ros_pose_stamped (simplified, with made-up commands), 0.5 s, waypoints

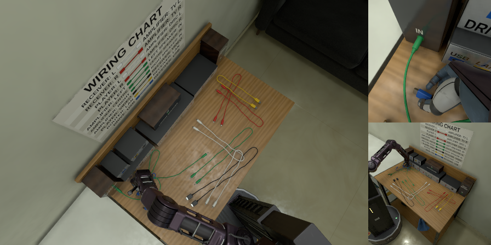R 305 -565 19, 31 58 -76, 19 -82 -54, 12, tips 13 22 104, 13 56 105, 5 36 61, -8 33 53, -18 33 49. Base. Camera 81 -462 1240, -15 -19 -97, -79 62 0
pose: {position: {x: 0.3046, y: -0.5647, z: 0.0188}, orientation: {x: -0.936, y: -0.045, z: -0.180, w: 0.299}}
gripper: {position: 0.0117}
thumb: {thumb_x: 0.0132, thumb_y: 0.0217, thumb_z: 0.1040}
index: {index_x: 0.0130, index_y: 0.0558, index_z: 0.1047}
middle: {middle_x: 0.0049, middle_y: 0.0362, middle_z: 0.0611}
ring: {ring_x: -0.0082, ring_y: 0.0330, ring_z: 0.0529}
little: {little_x: -0.0181, little_y: 0.0330, little_z: 0.0485}
base: {forward: 0.0000, left: 0.0000, turn_left: 0.000}

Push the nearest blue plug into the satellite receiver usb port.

pose: {position: {x: 0.2906, y: -0.5757, z: 0.0441}, orientation: {x: -0.954, y: -0.071, z: -0.212, w: 0.202}}
gripper: {position: 0.0133}
thumb: {thumb_x: 0.0133, thumb_y: 0.0219, thumb_z: 0.1041}
index: {index_x: 0.0124, index_y: 0.0581, index_z: 0.1055}
middle: {middle_x: 0.0048, middle_y: 0.0366, middle_z: 0.0613}
ring: {ring_x: -0.0082, ring_y: 0.0336, ring_z: 0.0554}
little: {little_x: -0.0179, little_y: 0.0330, little_z: 0.0488}
